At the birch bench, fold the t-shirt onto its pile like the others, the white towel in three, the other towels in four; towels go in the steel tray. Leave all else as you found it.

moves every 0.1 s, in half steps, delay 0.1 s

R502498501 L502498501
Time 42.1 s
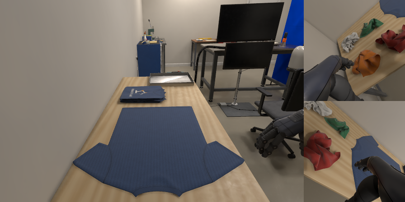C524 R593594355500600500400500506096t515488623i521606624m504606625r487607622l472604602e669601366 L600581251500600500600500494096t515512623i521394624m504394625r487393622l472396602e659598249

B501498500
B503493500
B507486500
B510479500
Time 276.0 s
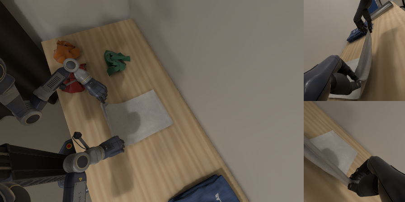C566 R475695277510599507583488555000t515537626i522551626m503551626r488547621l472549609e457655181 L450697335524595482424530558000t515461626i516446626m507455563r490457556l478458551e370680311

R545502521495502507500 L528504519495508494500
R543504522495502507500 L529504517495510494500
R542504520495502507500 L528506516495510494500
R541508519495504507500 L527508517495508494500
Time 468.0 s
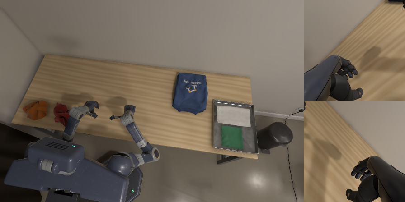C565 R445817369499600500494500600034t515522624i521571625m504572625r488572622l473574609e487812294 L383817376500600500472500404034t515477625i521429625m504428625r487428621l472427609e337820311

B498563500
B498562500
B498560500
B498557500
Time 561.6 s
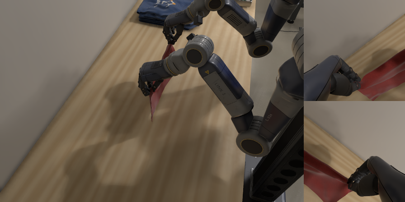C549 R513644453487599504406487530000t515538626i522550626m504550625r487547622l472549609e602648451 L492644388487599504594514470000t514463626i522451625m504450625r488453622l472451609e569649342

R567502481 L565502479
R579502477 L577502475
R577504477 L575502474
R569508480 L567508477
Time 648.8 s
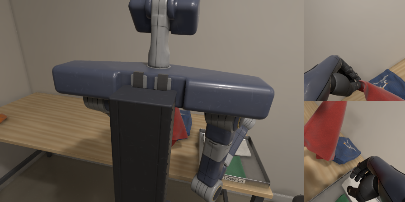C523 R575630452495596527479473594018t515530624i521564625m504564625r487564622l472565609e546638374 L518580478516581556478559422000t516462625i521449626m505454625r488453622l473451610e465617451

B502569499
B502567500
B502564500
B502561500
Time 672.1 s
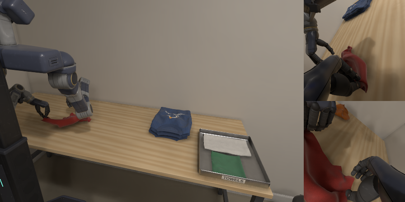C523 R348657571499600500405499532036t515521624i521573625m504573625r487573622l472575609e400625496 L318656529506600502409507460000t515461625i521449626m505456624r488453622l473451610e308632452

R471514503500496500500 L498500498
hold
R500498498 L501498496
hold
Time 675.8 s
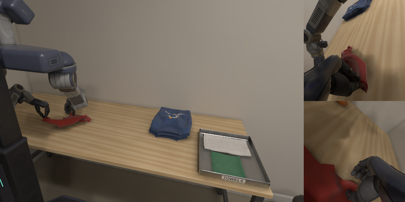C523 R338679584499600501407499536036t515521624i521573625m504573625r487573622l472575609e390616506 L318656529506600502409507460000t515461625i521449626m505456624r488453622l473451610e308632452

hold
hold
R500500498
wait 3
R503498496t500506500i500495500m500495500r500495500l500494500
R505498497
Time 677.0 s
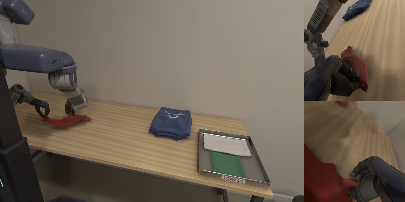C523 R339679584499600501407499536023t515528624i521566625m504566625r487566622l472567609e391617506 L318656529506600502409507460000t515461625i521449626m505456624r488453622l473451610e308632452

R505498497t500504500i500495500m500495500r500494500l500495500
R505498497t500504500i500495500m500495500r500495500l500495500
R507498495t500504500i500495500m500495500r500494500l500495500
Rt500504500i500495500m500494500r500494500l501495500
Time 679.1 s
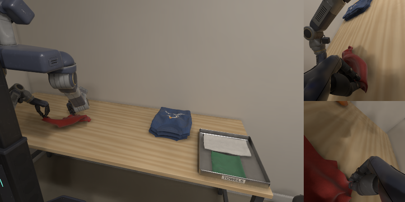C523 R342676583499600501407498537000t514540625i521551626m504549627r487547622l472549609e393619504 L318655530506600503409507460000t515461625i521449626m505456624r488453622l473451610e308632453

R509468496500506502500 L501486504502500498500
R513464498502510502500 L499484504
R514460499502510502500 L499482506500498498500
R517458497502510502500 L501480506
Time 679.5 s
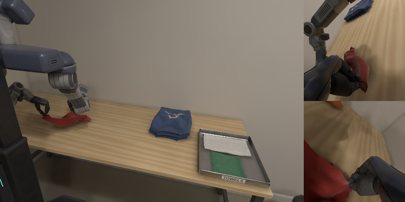C523 R344669583497600501410497543000t514540625i521551626m504549627r487547622l472549609e396621501 L318652532507600504409508460000t515461625i521449626m505456624r488453622l473451610e306633455

R517458497502512502500 L501480506500500498500
R516458499502512502500 L501480506
R517458497501510504500 L501480506502500498500
R516460499501510504500 L501482504503500496500
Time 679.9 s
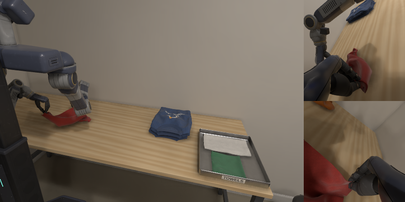C523 R348660583495600503414494550000t515540625i521551626m504549627r487547622l472549609e398623499 L318648533508600504409509460000t515461625i521449626m505456624r488453622l473451610e304635459

R511474498 L502488502500500498500
R503490496500502500500
hold
hold
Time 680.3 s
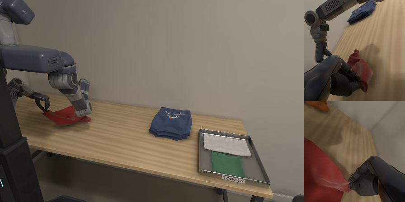C523 R349656583494600503415493553000t515540625i521551626m504549627r487547622l472549609e399623498 L319646534509599504409510460000t515461625i521449626m505456624r488453622l473451610e303635460

hold
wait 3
R516480499502508502500 L503484509500502498500
R533460498505518505500 L507468519501504496500
R541452495505522505500 L510464524500506498500
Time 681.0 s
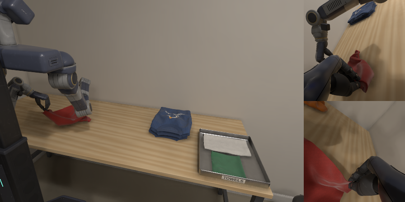C523 R353652583492600505419491558000t515540625i521551626m504549626r487547622l472549609e400625496 L319643536511599504409512461000t515461625i521449626m505456624r488453622l473451610e301636465

R541452495505520505500 L510464524502506498500
R541452497505520505500 L510464524503506496500
R539452497505520505500 L510464524501506496500
R540452495505520505500 L510464524501504496500
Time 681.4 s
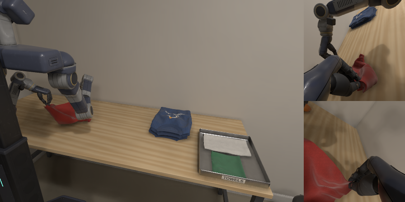C523 R361642583490599511429485569000t515540625i521551626m504548626r487547622l472549609e402627493 L321635542513599505407514466000t515461625i521449626m505456624r488453622l473451610e294638478

R540452495505520505500 L508464524501504496500
R539454497506520503500 L508464522503506496500
R539454497505520505500 L510464522503506496500
R540454495505520505500 L512464524501506496500
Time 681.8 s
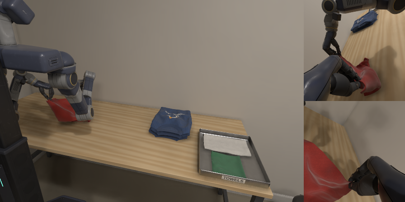C523 R370632582488598517441479578000t515540625i521551626m504548626r487547622l472549609e403628491 L323627548515599505406516470000t515461625i521449626m505456624r488453622l473451610e289637489

R540452493505522505500 L511464526
R540452493506524503500 L513462531501504496500
R538454491506524503500 L514460533503506496500
R539456487508524501500 L516460535503506496500e479476561
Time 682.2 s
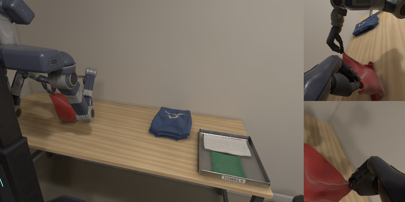C523 R379622582489597523457474586000t515540625i521551626m504548626r487547622l472549609e404628490 L326619555518598505405518473000t515461625i521449626m505456624r488453622l473451610e285633503

R539456485508526501500 L520460538501504496500e479472561
R539456485506526501500 L520460538501504496500e475468559
R539454485506526501500 L520460536503506496500e478466557
R539454487508526501500 L518460538503506496500e486466554
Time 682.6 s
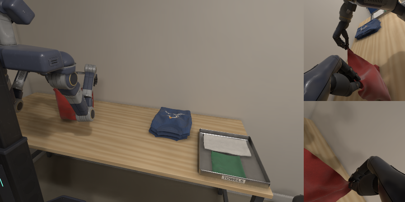C523 R388612579493595530475469592000t515540625i521551626m504548626r487547622l472549609e404629489 L330611564520598505405521477000t515461625i521449626m505456624r488453622l473451610e279627516

R539456487508526501500 L520460538501504496500
R539456485506526501500 L520460538501504496500
R537458484506526501500 L520460536503506496500
R531462485506524501500 L520464538503504496500
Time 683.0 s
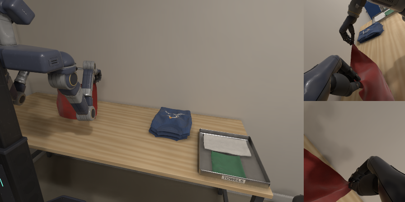C523 R396602577498593536494464593000t515540625i521551626m504548626r487547622l472549609e405628491 L335602573523597504404523482000t515461625i521449626m505456624r488453622l473451610e279619527

R525468486506522501500 L520470538
R521472485504518501500 L518474536
R519476485502516498500 L516476535
R517478485502518498500 L518476536
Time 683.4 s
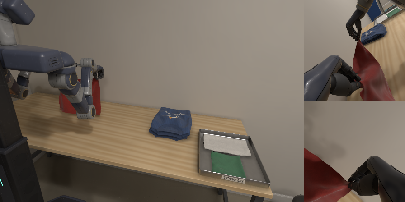C523 R402596574503592539508461592000t515540625i521551626m504548626r487547622l472549609e405627493 L338596582524597504405524482000t515461625i521449626m505456624r488453622l473451610e281612534

R515480486504516499500 L516478533
R510488492502510500500 L509488520
R503494494 L503496505
hold
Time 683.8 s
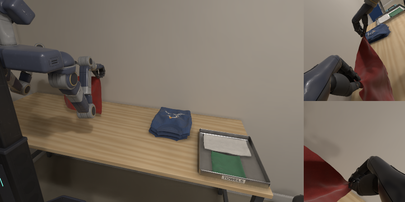C523 R404594573506592540515460590000t515540625i521551626m504548626r487547622l472549609e404626494 L341594587524597504405524482000t515461625i521449626m505456624r488453622l473451610e282608538

hold
hold
hold
R500500498
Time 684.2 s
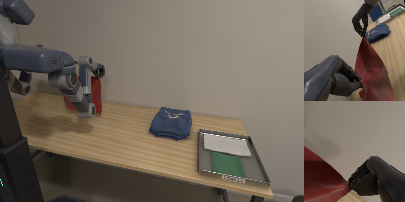C523 R404594573506592540515460590000t515540625i521551626m504548626r487547622l472549609e404626494 L341594587524597505405524482000t515461625i521449626m505456624r488453622l473451610e282608538

hold
hold
hold
hold
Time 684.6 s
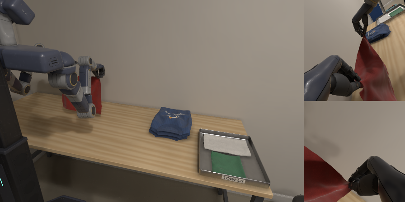C523 R404594573506592540515460590000t515540625i521551626m504548626r487547622l472549609e404626494 L341594587524597505405524482000t515461625i521449626m505456624r488453622l473451610e282608538

hold
hold
hold
hold
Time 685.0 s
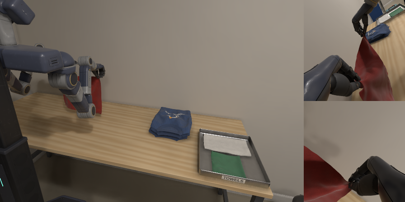C523 R404594573506592540515460590000t515540625i521551626m504548626r487547622l472549609e404626494 L341594587524597505405524482000t515461625i521449626m505456624r488453622l473451610e282608538

hold
hold
hold
hold
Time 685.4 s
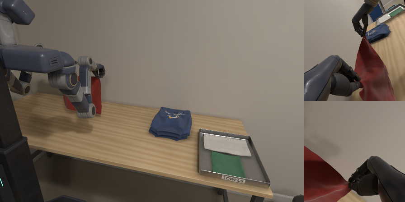C523 R404594573506592540515460590000t515540625i521551626m504548626r487547622l472549609e404626494 L341594587524597505405524482000t515461625i521449626m505456624r488453622l473451610e282608538

hold
hold
hold
hold
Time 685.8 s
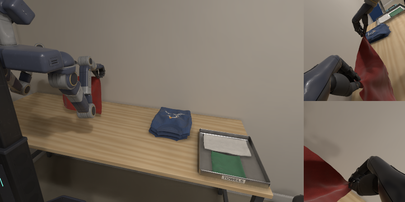C523 R404594573506592540515460590000t515540625i521551626m504548626r487547622l472549609e404626494 L341594587524597505405524482000t515461625i521449626m505456624r488453622l473451610e282608538

hold
hold
hold
R502498502 L500498502
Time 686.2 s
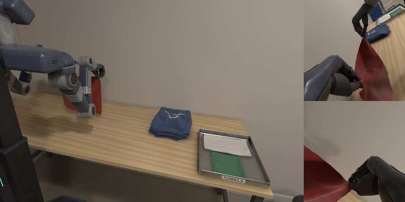C523 R404594573506592540515460590000t515540625i521551626m504548626r487547622l472549609e404626494 L341594587524597505405524482000t515461625i521449626m505456624r488453622l473451610e282608538

R508500524504500499500 L503500527501494494500
R513504549507502497500 L507504554502488490500
R517506562506504499500 L509506565502484488500
R517506562506504499500 L510506567504484487500
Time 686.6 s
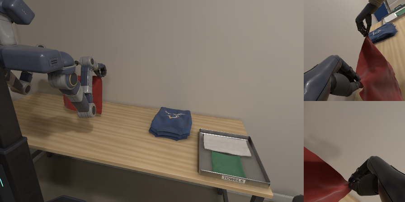C523 R406594582508590542516457589000t515540625i521551626m504548626r487547622l472549609e405625496 L342594597529595508408530475000t515461625i521449626m505456624r488453622l473451610e283607539

R518506558509502497500 L509506563504484487500
R516506556509502497500 L508508558504484489500
R515508552506502499500 L508510554504486491500
R513512549506502499500 L509512550505488493500
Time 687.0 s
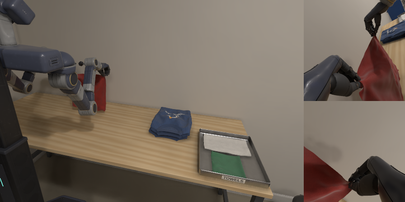C523 R409596596510588546516453587000t515540625i521551626m504548626r487547622l472549609e405623499 L344596611536592513414539466000t515461625i521449626m505456624r488453622l473451610e286606540

R512516547 L508514546505488493500
R511516541504500499500 L507516542503488494500
R508518532 L506520532503490494500
R508522522504500501500 L506522521503492496500
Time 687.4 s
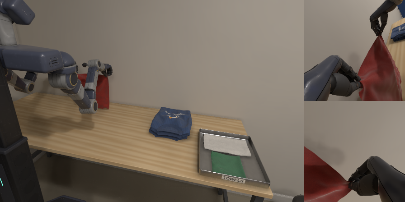C523 R412600606510587548516451585000t515540625i521551626m504548626r487547622l472549609e406621501 L345600621539590519419543460000t515461625i521449626m505456624r488453622l473451610e288606540

R504524511 L502526511502494498500
R502528502 L502526502502496500500
R499532494 L499530492500496500500
R497534483 L497534483500496500500
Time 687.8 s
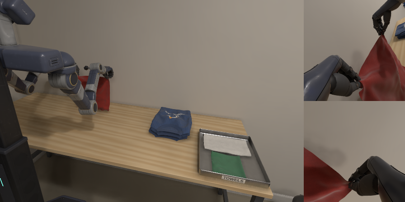C523 R412607607510586549517450585000t515540625i521551626m504548626r487547622l472549609e405623498 L346607623539590520421544458000t515461625i521449626m505456624r488453622l473451610e289609538

R495536473502500498500 L495536473500496500500
R495540462 L494538464
R494542456502500500500 L491542458500498500500e489538459
R492542456504500501500 L490542454500496500500
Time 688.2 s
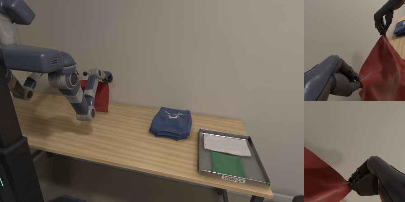C523 R411616600510586551516448584000t515540625i521551626m504548626r487547622l472549609e404630488 L344616616538590521422544456000t515461625i521449626m505456624r488453622l473451610e287617530

R490544454 L490542452
R490544452502500498500 L492544452500498500500
R491544450502500498500 L491544450500498500500
R489546447502500500500 L490546445500498500500
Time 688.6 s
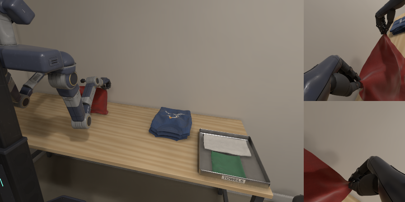C523 R409625590511584552516447583000t515540625i521551626m504548626r487547622l472549609e401635473 L342625606538590523423544454000t515461625i521449626m505456624r488453622l473451610e287626518

R488546443504500501500 L490546443500498500500
R488548441504500499500 L488546441
R488548441 L488546441500498502500
R488548441502500500500 L488546441500496502500
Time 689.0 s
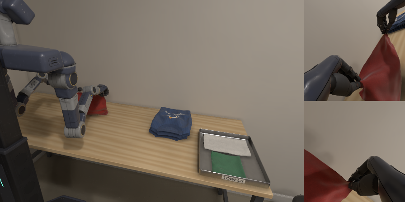C523 R406636578511583554516444582000t515540625i521551626m504548626r487547622l472549609e398638456 L340636593537590524424544453000t515461625i521449626m505456624r488453622l473451610e288634503

R490548441 L488546441
R490548441502500498500 L488546443
R488546441502500498500 L488546443
R486546441502500500500 L488546441498498500500
